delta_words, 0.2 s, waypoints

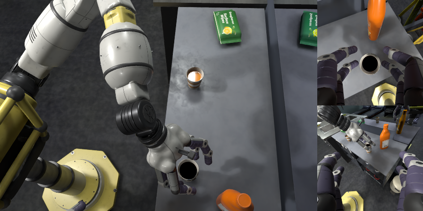R -220 719 -68, 67 49 56, 58 12 -81, 202, tips 29 -117 235, 29 116 235, -29 116 235, -29 -116 235. L 44 891 159, 47 83 -29, -52 0 -85, 89, tips 29 58 234, 29 -57 235, -29 -57 234, -29 57 234. Camera 1015, -8 90 43, 100 9 0

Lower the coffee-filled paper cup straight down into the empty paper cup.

R right 0 L left 6 up 19 away 3 tipaway 0 open 1t500500500i500500500m500500499r500500499
